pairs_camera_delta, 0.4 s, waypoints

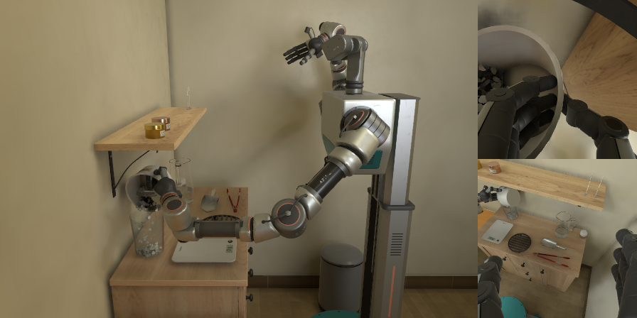R 261 -460 1758, -81 58 -5, -32 -37 87, 126, tips 0 -75 145, 23 74 147, 0 74 147, -23 74 147. L -288 56 1316, -44 -47 77, 37 -87 -31, 0, tips 0 7 142, 23 -9 145, 0 -7 145, -23 -9 145. Base. Camera 677, -1 -97 -26

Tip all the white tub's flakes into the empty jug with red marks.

R: position x=+0 y=+0 z=+0 | L: position x=+0 y=+1 z=-6 rotation rx=+2.9 ry=+0.0 rz=-0.4 thumb thumb_x=+0 thumb_y=-19 thumb_z=-11 index index_x=+0 index_y=+16 index_z=-8 middle middle_x=+0 middle_y=+13 middle_z=-6 ring ring_x=+0 ring_y=+11 ring_z=-5 | base forward=+0 left=+0 turn_left=+0.0
